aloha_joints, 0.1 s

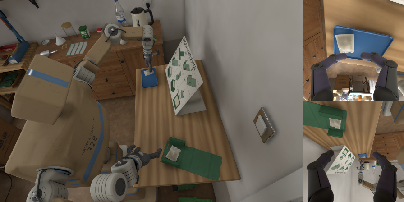R joints 94 44 -63 132 -70 10 19, 334 -89 209, 16 63 -76, -97 24 0, 103, tips 0 -60 146, 0 59 147. L joints 123 57 -148 65 -77 31 -162, 336 580 62, -14 -6 -99, 29 -96 1, 32, tips 0 25 130, 0 -24 131. Torso joints 479. Base. Camera 464 -380 922, -11 61 -79, 99 -3 -16
[2.145, 0.991, -2.583, 1.139, -1.345, 0.546, -2.834, 0.25, 0.000, 0.025, 0.130, 0.000, -0.024, 0.131, 1.644, 0.776, -1.107, 2.311, -1.222, 0.168, 0.338, 0.81, 0.000, -0.060, 0.146, 0.000, 0.059, 0.147, 0.479, 0.000, 0.000, 0.000]

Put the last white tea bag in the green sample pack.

[2.113, 1.002, -2.579, 1.067, -1.346, 0.535, -2.922, 0.25, 0.000, 0.025, 0.130, 0.000, -0.024, 0.131, 1.643, 0.778, -1.107, 2.311, -1.222, 0.169, 0.337, 0.81, 0.000, -0.059, 0.146, 0.000, 0.059, 0.147, 0.479, 0.000, 0.000, 0.001]
